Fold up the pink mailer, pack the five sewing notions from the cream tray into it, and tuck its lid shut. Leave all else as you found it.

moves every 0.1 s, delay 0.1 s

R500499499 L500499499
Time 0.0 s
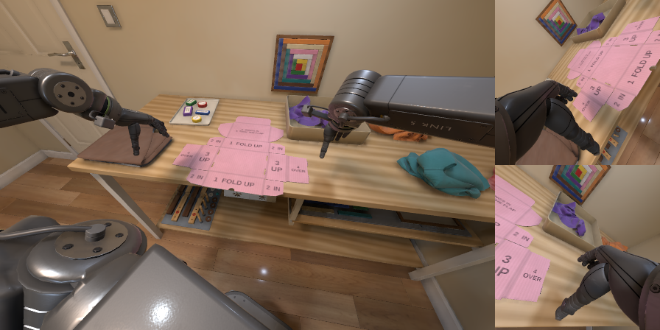C545 R556574345500600500550500587081t513490603i518589604m503590605r489590602l476588586e588519262 L430572345500600500450500414081t513510603i518411604m503410605r489410602l476412586e386521259 E530545

R500496499 L500496499
R500489499e499491500 L500489499e500491501
R500480498e500482500 L500480498e500483500
R500473498e500475500 L500473498e500475501
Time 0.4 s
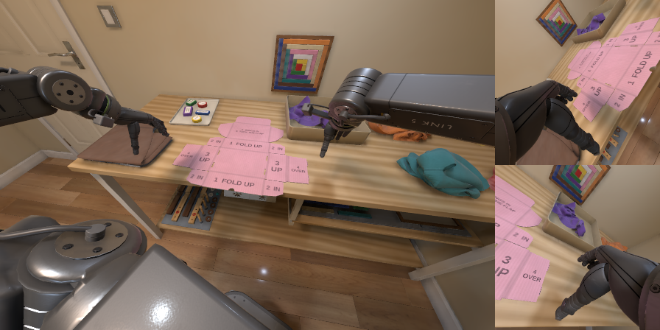C545 R556573345500600500550500587081t513490603i518589604m503590605r489590602l476588586e588519262 L430571345500600500450500414081t513510603i518411604m503410605r489410602l476412586e386520258 E530545

R501473498e500474501 L501472498e500473501
R501478499e500477501 L501477499e500475502
R501487499 Le500484502
hold
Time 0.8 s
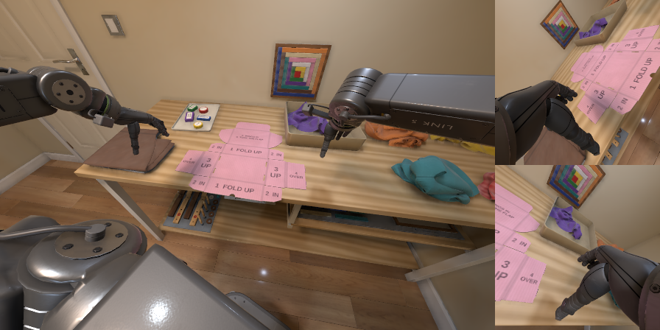C545 R556574345500600500550500587081t513490603i518589604m503590605r489590602l476588586e588519263 L430572345500600500450500414081t513510603i518411604m503410605r489410602l476412586e386521259 E530545

hold
L500498498
L500498498
hold
hold
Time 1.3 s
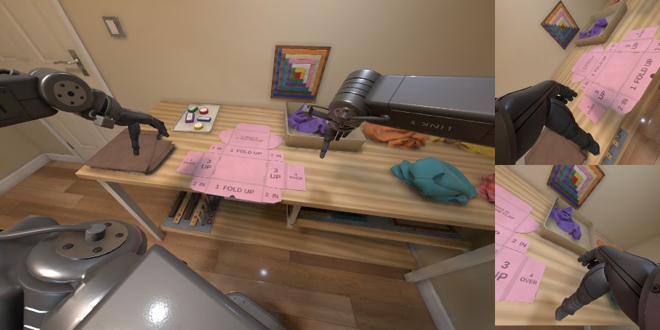C545 R556574345500600500550500587081t513490603i518589604m503590605r489590602l476588586e588519262 L430572345500600500450500414081t513510603i518411604m503410605r489410602l476412586e386520259 E530545

B500502504
B501508516
R499499499 B502516533
B503523549
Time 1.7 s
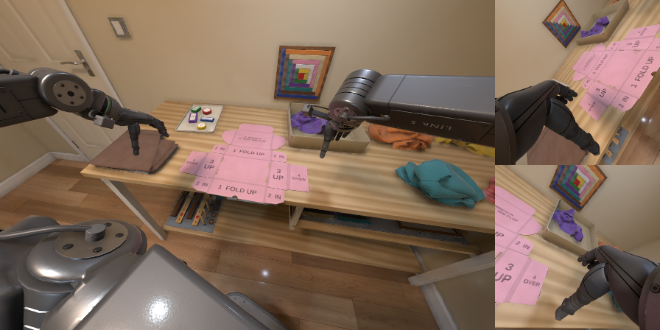C545 R556574345500600500550500587081t513490603i518589604m503590605r489590602l476588586e587519263 L429572345500600500450500414081t513510603i518411604m503410605r489410602l476412586e384521259 E530545

B503529561
B502533568
B502534570
B502531565
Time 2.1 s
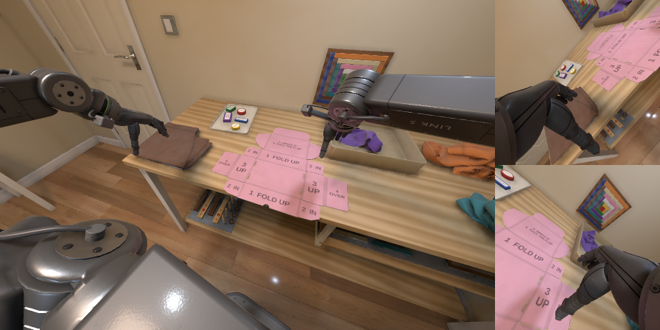C545 R556574345500600500550500587081t513490603i518589604m503590605r489590602l476588586e588519262 L429572345500600500450500414081t513510603i518411604m503410605r489410602l476412586e386520258 E530545

B502526556
B502520543
B502512526
hold
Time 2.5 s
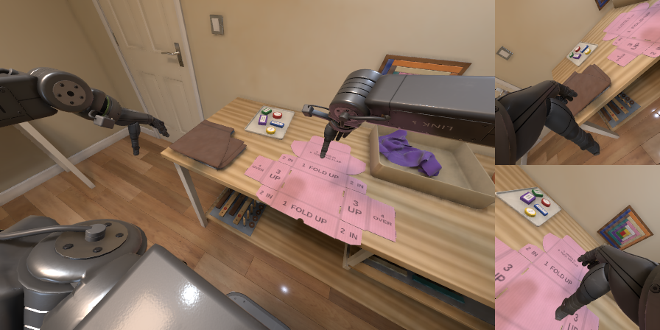C545 R557574345500600500550500587081t513490603i518589604m503590605r489590602l476588586e589519262 L430572345500600500450500414081t513510603i518411604m503410605r489410602l476412586e387520258 E530545

hold
hold
hold
hold
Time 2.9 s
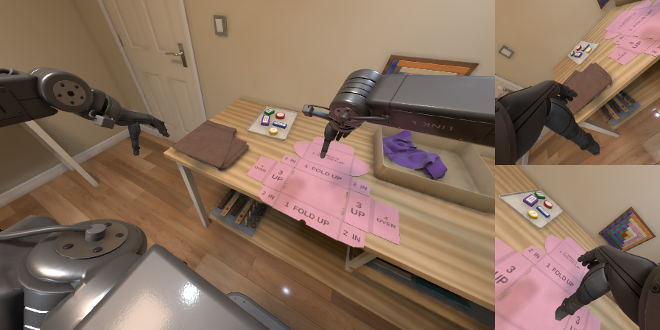C545 R556574345500600500550500587081t513490603i518589604m503590605r489590602l476588586e588519263 L430572345500600500450500414081t513510603i518411604m503410605r489410602l476412586e385520259 E530545

hold
hold
hold
hold
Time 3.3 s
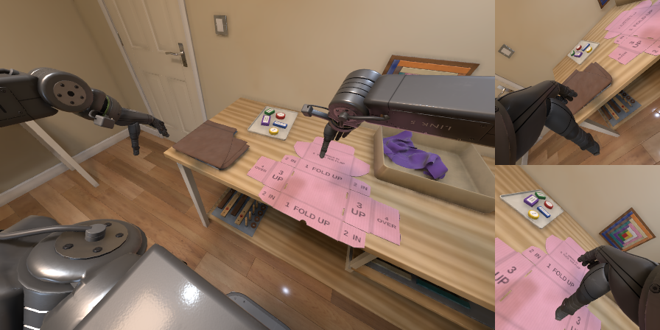C545 R556574345500600500550500587081t513490603i518589604m503590605r489590602l476588586e588519262 L430572345500600500450500414081t513510603i518411604m503410605r489410602l476412586e386520258 E530545

hold
hold
E494501
E473506
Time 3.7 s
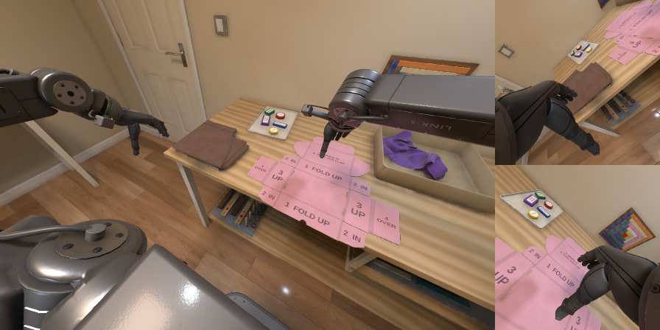C545 R556574345500600500550500587081t513490603i518589604m503590605r489590602l476588586e588519263 L429572345500600500450500413081t513510603i518411604m503410605r489410602l476412586e386520258 E530545

E442513
E413520
E398524
E406522
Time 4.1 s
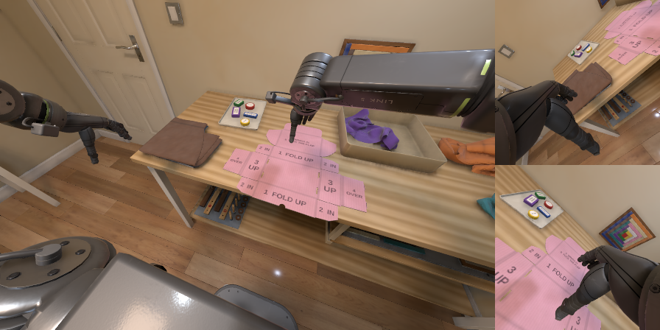C549 R520573358500600500523500597081t513490603i518589604m503590605r489590602l476588586e575517288 L399571321500600500477500403081t513510603i518411604m503410605r489410602l476412586e382519225 E513549

E434515
hold
hold
hold
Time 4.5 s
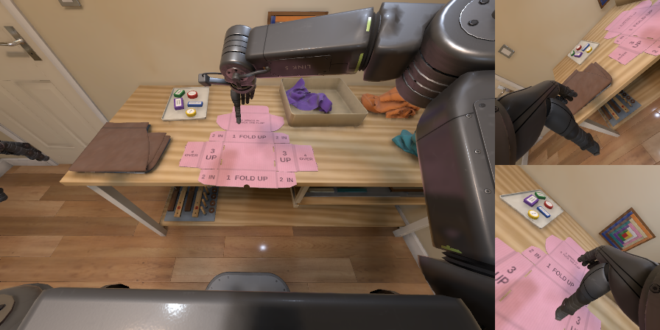C552 R491572360500600500500500600081t513490603i518589604m503590605r489590602l476588586e560517304 L381570297500600500499500400081t513510603i518411604m503410605r489410602l476412586e386518200 E500552

hold
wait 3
Lt509494502i500496498m500498500
Lt536473499i502487494m500491498r500496499l500499499
Lt550447486i503476485m500481495r499490496l497497498
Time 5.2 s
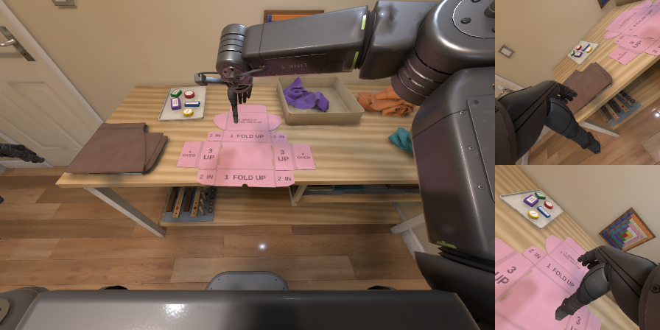C552 R490572360500600500500500600081t513490603i518589604m503590605r489590602l476588586e560516304 L381570297500600500500500400081t525504605i518408603m503408605r489409602l476412586e386518200 E500552

Lt539428469i504474481m500471488r497477487l494490493
Lt502426460i503480483m500474486r496474483l491485487
Lt486451471i502489489m500481486l493488489
Lt486477486i501497496m500493494r499493494
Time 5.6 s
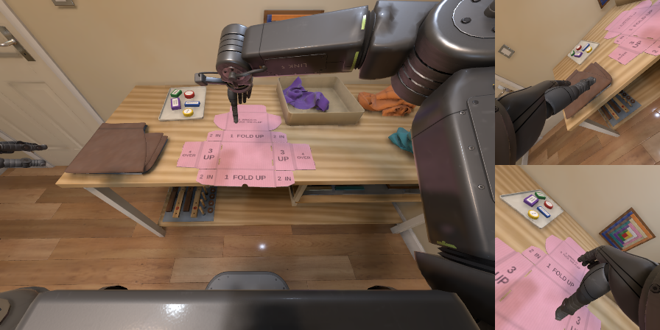C552 R490572360500600500500500600081t513490603i518589604m503590605r489590602l476588586e560516304 L381570297500600500500500400030t557422568i522382585m503376591r486382586l469400576e386518200 E500552

Lt491494498i501499499m500503502
Lt495503506i501507506m501536518r501515511l499501501
Lt490510512i502516512m501578504r503559514l503529513
Lt484515513i502520514m501583470r505584486l511562501
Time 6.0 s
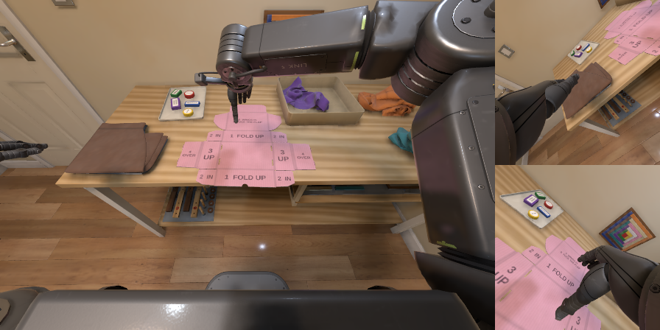C552 R490572360500600500500500600081t513490603i518589604m503590605r489590602l476588586e560516304 L381570297500600500500500400006t547420571i523389591m504412606r487401598l468405580e386518200 E500552

Lt482513509i502514509m501554449r505569457l514565473
Lt486509505i500509505m500518460r503531451l506540459
Lt493505501i500506503m500502483l505511471
Lt497502499m500500495l503499488
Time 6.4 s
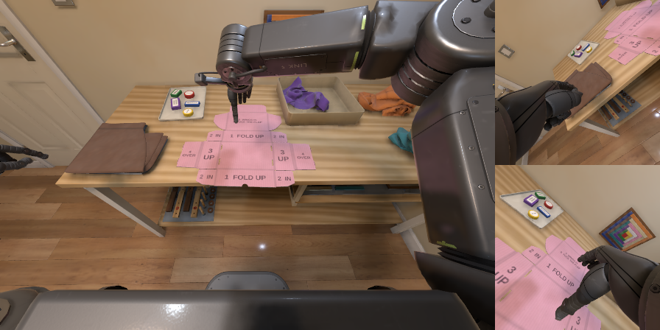C552 R490572360500600500500500600081t513490603i518589604m503590605r489590602l476588586e560516304 L381570297500600500500500400000t528433580i524405601m504466556r492469553l481469550e386518200 E500552

Lt500502499r500499497l501499496
Rt509506502i500504498m500502500 Li500501500l500499497
Rt536527499i501513494m500509498r500505498l500501499
Rt550553486i503524485m500518495r499510496l497505497 Lt499500500
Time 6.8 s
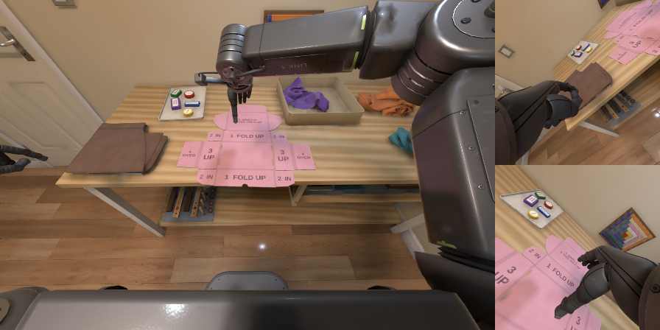C552 R490572360500600500500500600081t525496605i518592603m503592605r489591602l476588586e560516304 L381570297500600500500500400000t528434579i524408602m505466554r492468550l481468546e386518200 E500552

Rt539572469i504526481m500529488r497523488l493511491 Lt499500500
Rt502574460i504520483m500527486r496525484l492512489
Rt486549471m500516490r497516488l493511489
Rt486523486i501504496m500508493r499508493l496505494
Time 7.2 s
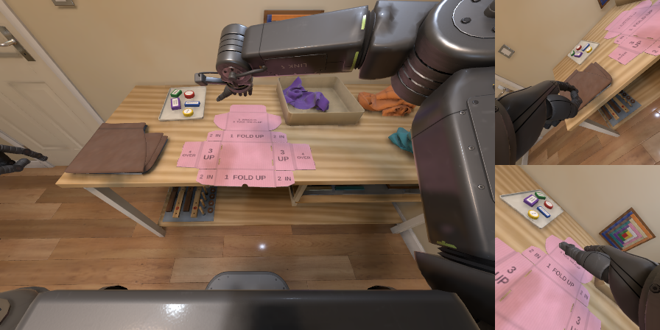C552 R490572360500600500500500600030t557578568i522618585m503624591r486617587l469598578e560516304 L381570297500600500500500400000t527434579i524408602m505466554r492468550l481468546e386518200 E500552

Rt491506498i501501499m501500500r499504496
Rt494497506i501492507m501467516r500489508l499499501
Rt490490511i502483513m501423506r503442515l503471512
Rt485485512i501477515m501414468r506414487l511439500
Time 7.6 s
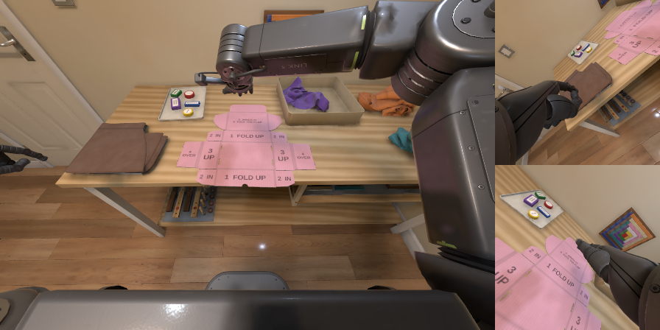C552 R490572360500600500500500600007t546581571i523611591m504590606r486601597l468594581e560516304 L381570297500600500500500400000t527434579i524408602m505466554r492468550l481468546e386518200 E500552

Rt482486509i501483510m500443451r506430457l514436472
Rt486491504r503468451l506460460
Ri500495502l504491470
Rt498498500m500500494l503501489
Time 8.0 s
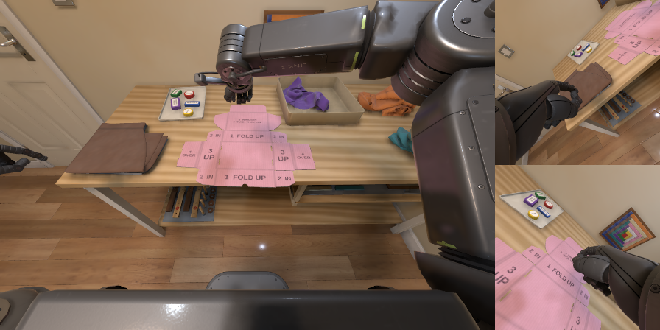C552 R490572360500600500500500600000t528567579i524594601m504533558r492532552l481530551e560516304 L381570297500600500500500400000t527434579i524408602m505466554r492468550l481468546e386518200 E500552

Rt500498501m500501496r500500497l501501495
R500500498499500502500t500499500
R496503494496502507500t500499500
R490507488491505515500e506506502
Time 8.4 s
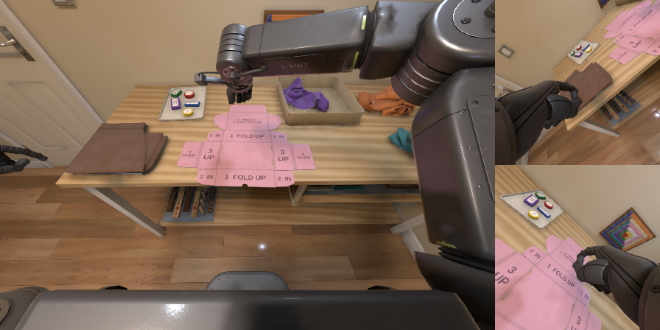C552 R490572359498600498500502600000t528566579i524592602m504534554r492532549l481531546e560517305 L381570297500600500500500400000t527434579i524408602m505466554r492468550l481468546e386518200 E500552

R482510481484509526500e510510503
R474508475476513536500e515514504
R466501470468519546500e520520505
R462490469459526555500e525525505
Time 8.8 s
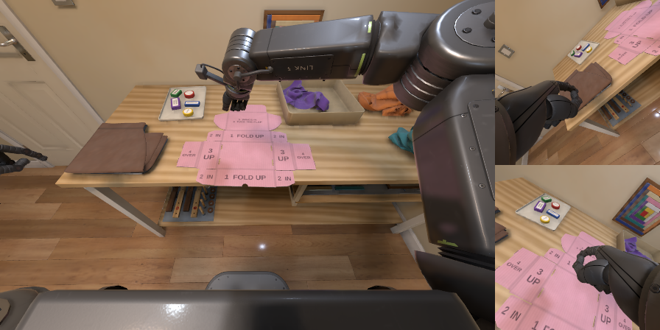C552 R481575352462590478509527596000t528566579i524592602m504534554r492532549l481531546e565521306 L381570297500600500500500400000t527434579i524408602m505466554r492468550l481468546e386518200 E500552

R463475472450533562500e530528503
R470457483441540567500e534531501
R483442499432546570500e537536499
R503434520422551572500e539538496
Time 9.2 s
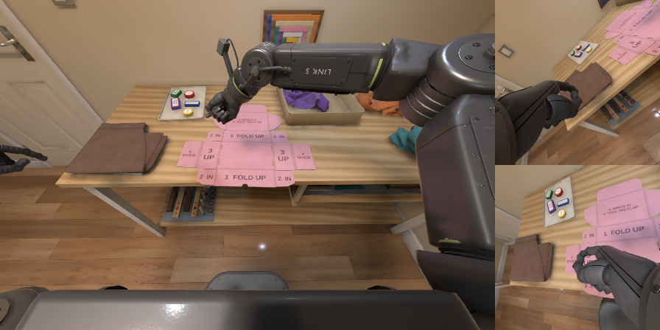C552 R467561344406520473501583556000t528566579i524592602m504534554r492532549l481531546e575530306 L381570297500600500500500400000t527434579i524408602m505466554r492468550l481468546e386518200 E500552

R528436543414553573500e541540492
R555449562408554573500
R579472574404554573500
R598501574403553572500
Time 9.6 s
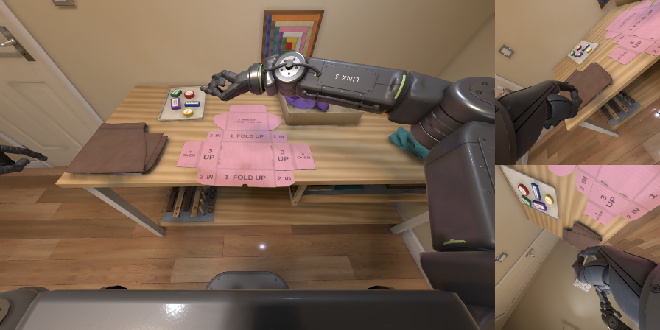C552 R481541364429453553437576482000t528566579i524592602m504534554r492532549l481531546e588542303 L381570297500600500500500400000t527434579i524408602m505466554r492468550l481468546e386518200 E500552

R610531565404552571500
R612557548408550569500e537535474
R607574526413550565500e533534473
R596584504419548559500e530530472
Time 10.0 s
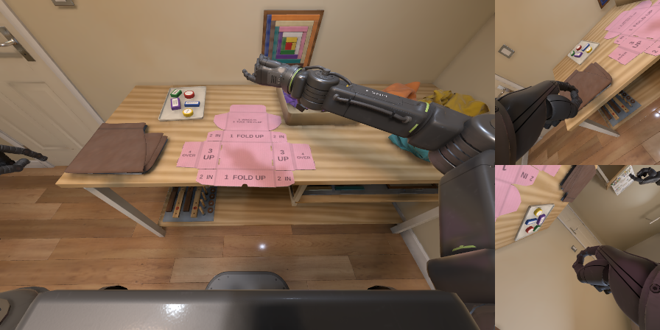C552 R518557385497517599401485500000t528566579i524592602m504534554r492532549l481531546e600553295 L381570297500600500500500400000t527434579i524408602m505466554r492468550l481468546e386518200 E500552

R582584484426546552500e527523472
R567578469434543545500e524517473
R553567461443539537500
R540553459452533530500
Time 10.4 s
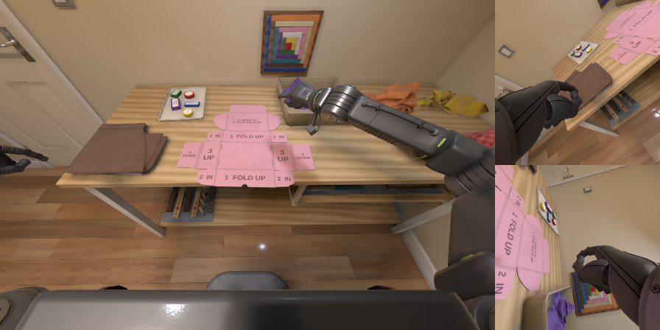C552 R543586376507585553435464567000t528566579i524592602m504534554r492532549l481531546e609560286 L381570297500600500500500400000t527434579i524408602m505466554r492468550l481468546e386518200 E500552

R529540461461527522500
R520528468470520516500
R512517478480513510500
R506508488
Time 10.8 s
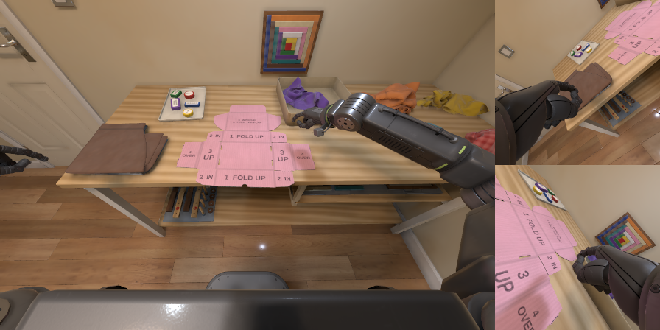C552 R551598364496599517462483591000t528566579i524592602m504534554r492532549l481531546e613561281 L381570297500600500500500400000t527434579i524408602m505466554r492468550l481468546e386518200 E500552

hold
hold
R501500499
hold
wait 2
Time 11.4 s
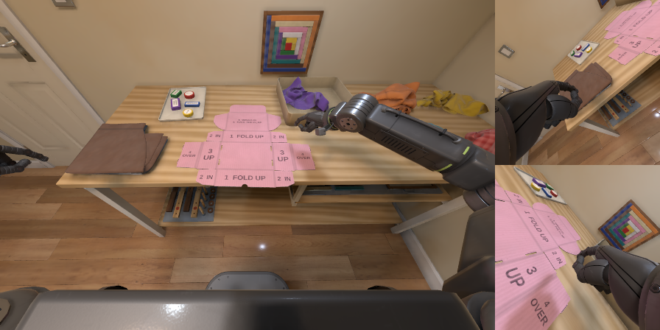C552 R551599363495599513465486592000t528566579i524592602m504534554r492532549l481531546e613561280 L381570297500600500500500400000t527434579i524408602m505466554r492468550l481468546e386518200 E500552

hold
R501499498
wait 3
R500499499
L501501501
L501505505500501499500e493508506
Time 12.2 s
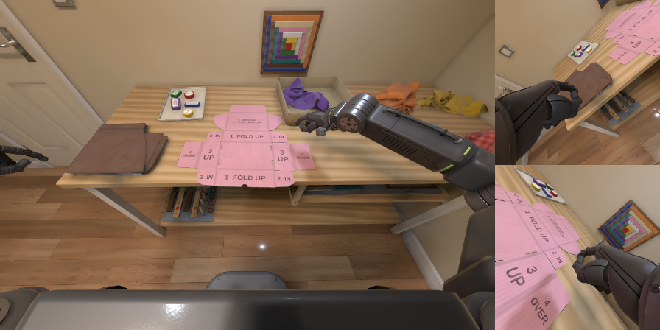C552 R551599363495599513465486592000t528566579i524592602m504534554r492532549l481531546e613561280 L381570297500600500500500400000t527434579i524408602m505466554r492468550l481468546e386518200 E500552

L502511513501502498500e486516513
L503518523501502496500e478526521
L507525534501503496500e473532532
L513531544501504495500e469542543
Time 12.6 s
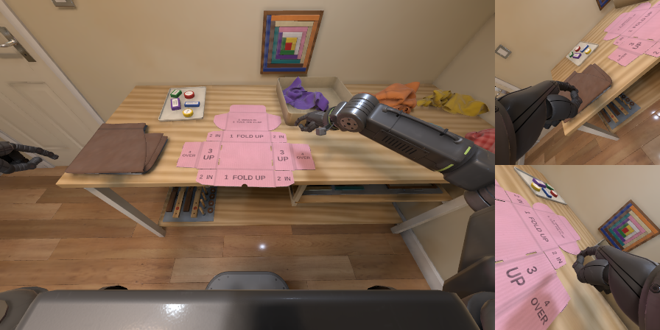C552 R551598363495599513465486592000t528566579i524592602m504534554r492532549l481531546e613561280 L382575304504600500498501400000t527434579i524408602m505466554r492468550l481468546e380525206 E500552

L521536554502506495500e470547554
L531538563502507496500e473552565
L543538569503508497500e480552576
L555535573503509499500
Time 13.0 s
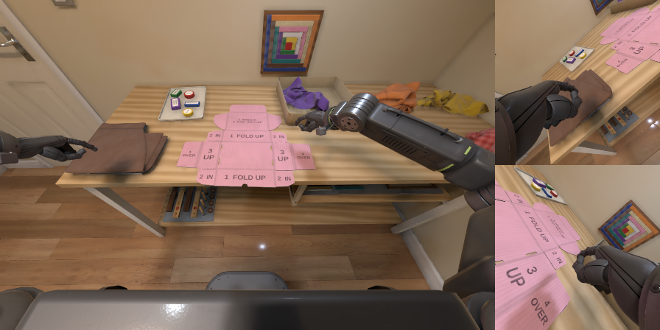C552 R551598363495599513465486592000t528566579i524592602m504534554r492532549l481531546e613561280 L390587323509600501490502401000t527434579i524408602m505466554r492468550l481468546e370541226 E500552

L566530574504510500500
L575525572505510501500
L580518566506510502500e520534586
L581512558507509503500e526523579
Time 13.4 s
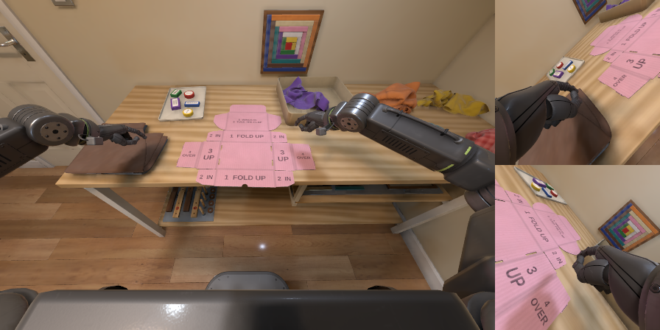C552 R551598363495599513465486592000t528566579i524592602m504534554r492532549l481531546e613561280 L413597347510599504479506402000t527434579i524408602m505466554r492468550l481468546e372556255 E500552

L578505549508508504500
L570501539508507504500
L558499528507506504500
L542498518505505503500
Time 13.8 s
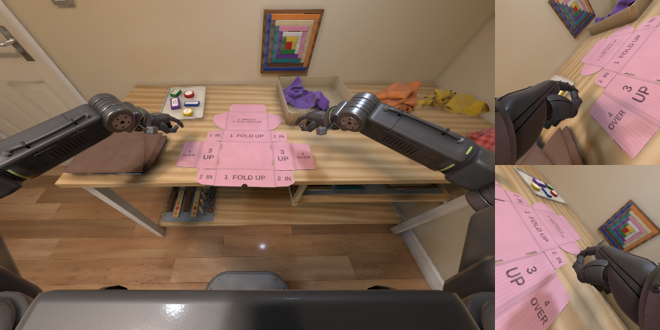C552 R551598362495599513465486592000t528566579i524592602m504534554r492532549l481531546e613561280 L436598362506599510470512405000t527434579i524408602m505466554r492468550l481468546e381560275 E500552

L525498510e514501520
hold
hold
hold
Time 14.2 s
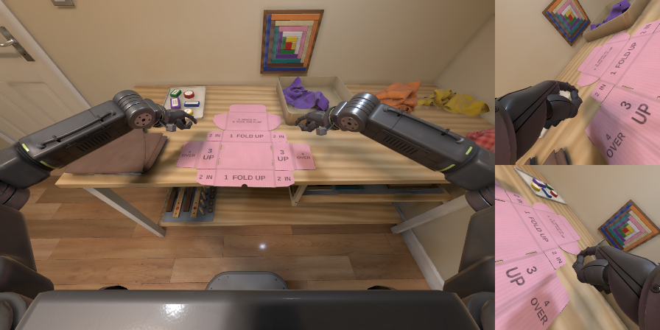C552 R551598362495599513465486592000t528566579i524592602m504534554r492532549l481531546e613561280 L443598365504599513467513406000t527434579i524408602m505466554r492468550l481468546e385560280 E500552

hold
hold
hold
L500499498
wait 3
R500517505 L500517504
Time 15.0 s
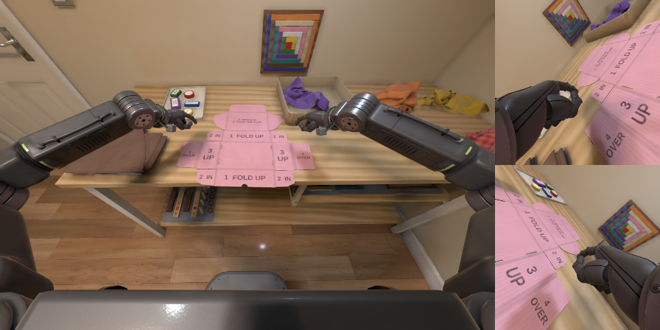C552 R551598362495599513465486592000t528566579i524592602m504534554r492532549l481531546e613561280 L443598365504599513467514406000t527434579i524408602m505466554r492468550l481468546e384560280 E500552

R500535511 L500535511
R500550516499501500500 L500551516
R500552517 L500552517
R500538511 L499537511
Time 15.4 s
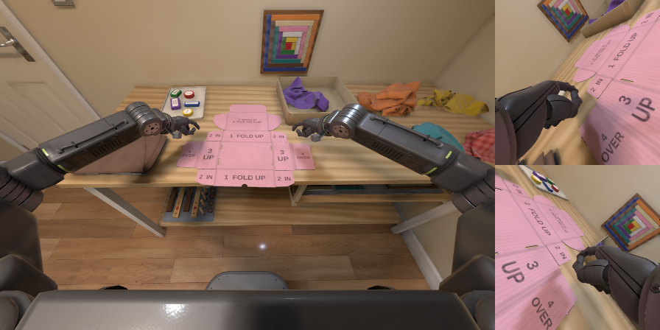C552 R551611367495599512465487593000t528566579i524592602m504534554r492532549l481531546e610567282 L443612369504599512467513406000t527434579i524408602m505466554r492468550l481468546e387566282 E500552

L500519505
L500505500
hold
hold
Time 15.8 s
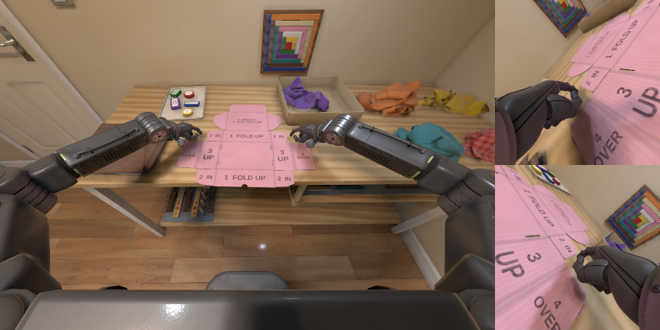C552 R551617368495599512465487593000t528566579i524592602m504534554r492532549l481531546e609569283 L443617371504599513467514406000t527434579i524408602m505466554r492468550l481468546e389568283 E500552

hold
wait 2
R500501499 L501501499
R500504499 L501504499
R500506499 L501506499
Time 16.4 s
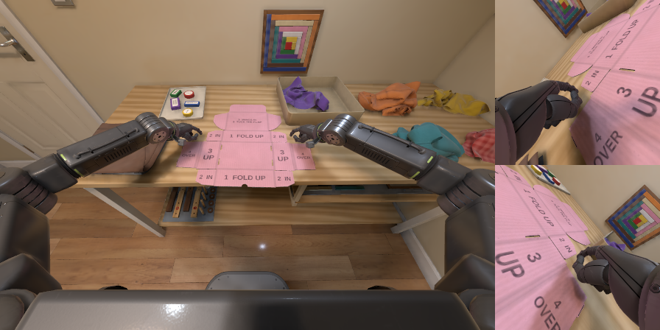C552 R551617368495599512465487593000t528566579i524592602m504534554r492532549l481531546e609569283 L443617371504599513467514406000t527434579i524408602m505466554r492468550l481468546e389569283 E500552

R501507499 L501507499
R501507499 L501507499
R501507499 L501506499
R501507499 L501506499
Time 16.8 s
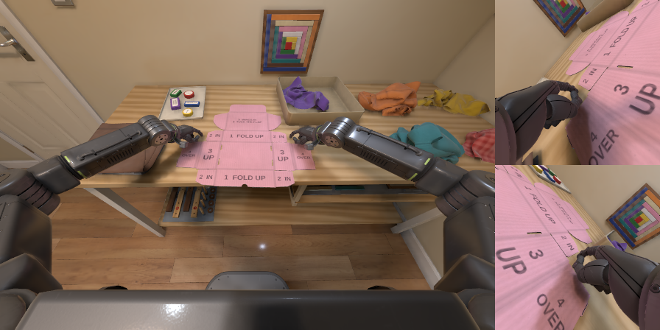C552 R551620368495599512465487593000t528566579i524592602m504534554r492532549l481531546e608570283 L443620371504599513467514406000t527434579i524408602m505466554r492468550l481468546e389570283 E500552

R501506499 L501506499
R500506499 L502507499
R500506499 L502507499
R500507499 L501507499
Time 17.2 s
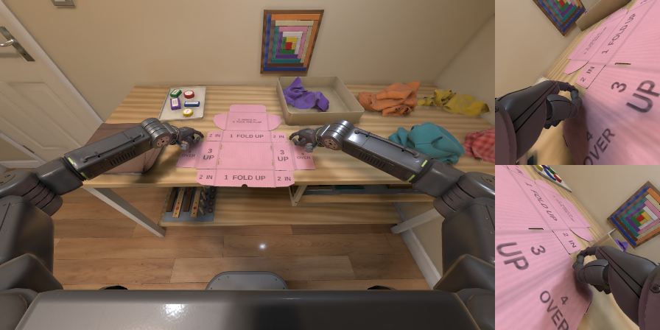C552 R551622368495599512465487593000t528566579i524592602m504534554r492532549l481531546e608571283 L443622371504599513467514406000t527434579i524407602m505466554r492468550l481468546e390571283 E500552

R501507499 L501507499
R500499499i500499501 L500499499
Li500502501
Ri500498501 Li500503501
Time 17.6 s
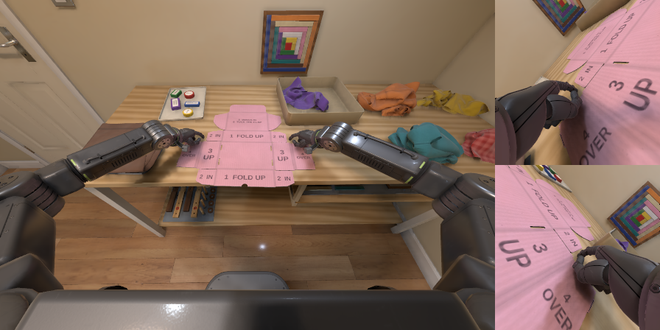C552 R552622369495599513465486593000t528566579i524593602m504534554r492532549l481531546e608572283 L443622371505599514467514407000t527434579i524406601m505466554r492468550l481468546e390571284 E500552

Li500503501
L500499499500500500500
Ri500499501
L501500498
R498500496 L503500495i500502501
R495501493500500499500i500499500 L506501492
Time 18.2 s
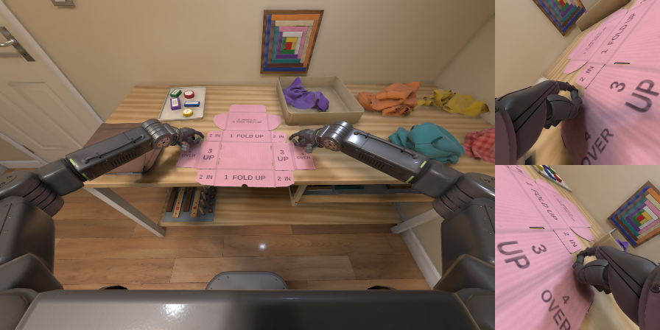C552 R551622368495599513465486593000t528566579i524592602m504534554r492532549l481531546e608571283 L444622371505599513467514407000t527434579i524407602m505466554r492468550l481468546e390571283 E500552

R493501490i501500500 L508501490i500503501
R493501489 L508501489
R494501488i500498501 L505501487
R496501487i500497501 L502501484
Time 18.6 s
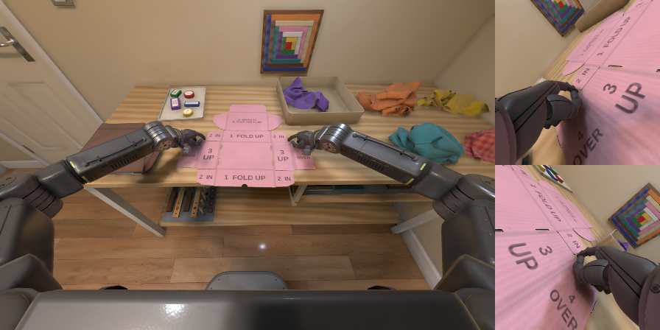C552 R549622366496599513465486593000t528566579i525595601m504534554r492532549l481531546e609572282 L446622368505599514468515407000t527434579i524407602m505466554r492468550l481468546e389572282 E500552

R497500485i500496501 L500501481
R498500483i501496501 L499501478
R498501480500499500500 L499501475
R498501477i502497501 L498501472i502504501
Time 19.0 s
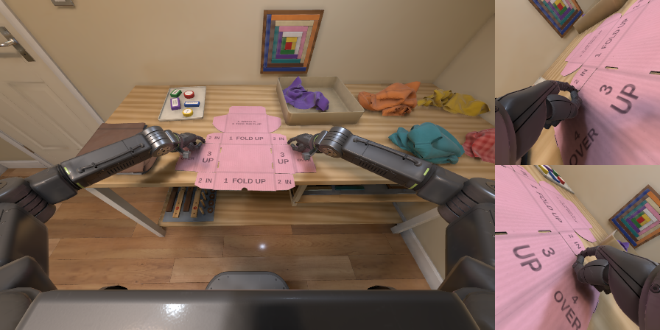C552 R549622361496599513466486593000t528566579i523593602m504534554r492532549l481531546e611572279 L446622362505599514468515407000t527434579i523407602m505466554r492468550l481468546e386572278 E500552

R498501475 L499501469
R498500474 L499501469
R498500476 L499501471i502504502
R498500478 L499501475
